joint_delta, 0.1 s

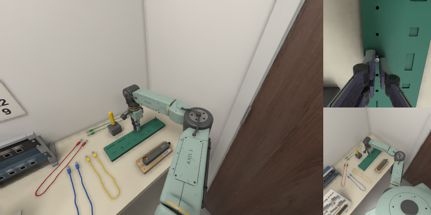R joints 47 98 -91 84 -82 90 -79, 804 -45 41, 0 0 -100, -90 -44 0, 5. Torso joints 619. Base. Camera 240 -27 566, 79 -25 -57, -30 -95 0

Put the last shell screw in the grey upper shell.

R500509508498508509499495
